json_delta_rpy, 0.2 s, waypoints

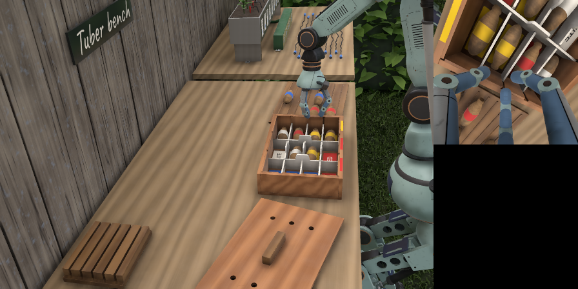R 313 5 99, -2 16 -99, 98 22 1, 32, tips 0 -34 146, 15 9 147, -18 10 146. Base. Camera -30 1434 846, 38 -77 -50, -91 -40 -9

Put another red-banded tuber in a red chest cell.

{"arm": {"position": {"x": 15.0, "y": -60.8, "z": -2.0}, "rotation": {"roll": -13.8, "pitch": -1.3, "yaw": -0.9}, "thumb": {"thumb_x": 0.0, "thumb_y": -0.4, "thumb_z": -0.1}, "index": {"index_x": -0.4, "index_y": 0.4, "index_z": 0.1}, "middle": {"middle_x": 0.1, "middle_y": 0.0, "middle_z": 0.0}}, "base": {"forward": 0.0, "left": 0.1, "turn_left": 0.0}}
